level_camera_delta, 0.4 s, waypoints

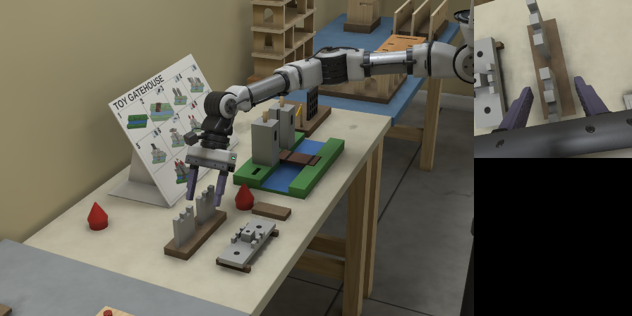R -106 762 1302, -22 87 -45, -89 1 45, 62. Base. Camera 839, -2 45 89, 100 4 0

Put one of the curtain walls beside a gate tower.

R501504500500500500500 B500500500
